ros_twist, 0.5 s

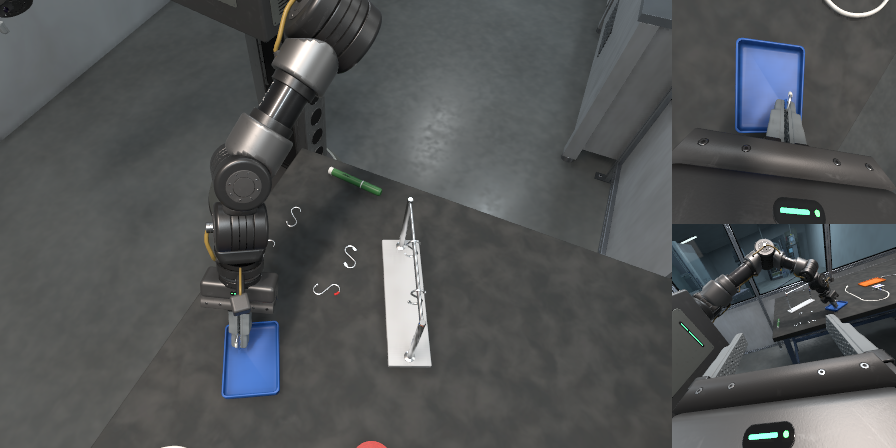R 470 -61 302, -13 99 -7, 99 13 -8, 110. L 663 547 28, 45 19 -87, 50 -86 7, 3. Camera 785 833 754, -45 -33 -83, -57 82 -1

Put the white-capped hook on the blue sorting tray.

right_twist: {linear: {x: 0.000, y: 0.000, z: 0.000}, angular: {x: 0.00, y: 0.00, z: 0.00}}
right_gripper: {position: 0.110}
left_twist: {linear: {x: 0.000, y: 0.000, z: -0.008}, angular: {x: 0.00, y: 0.00, z: 0.00}}
left_gripper: {position: 0.000}
